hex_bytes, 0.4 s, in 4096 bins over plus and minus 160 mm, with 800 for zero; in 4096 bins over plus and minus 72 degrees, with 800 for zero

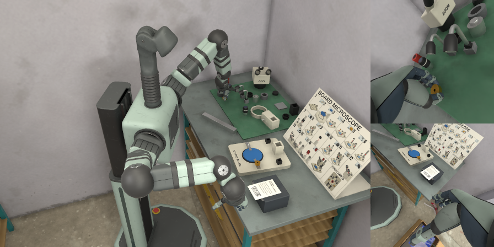R 101 955 718, -46 88 15, 83 36 44, 81, tips 13 -10 103, 18 89 104, 3 90 105, -11 90 102. L 184 1167 1619, 0 100 0, -21 0 -98, 17, tips 13 -24 104, 20 -53 105, 5 -55 106, -9 -36 48. Base. Camera 1209, -2 64 77, 100 4 0

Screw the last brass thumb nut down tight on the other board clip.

7FE8018008008008000008008008008008008008008008008008008009CFBE17AD7FE8017DAFA8800800800800800800800800800800800800800800800
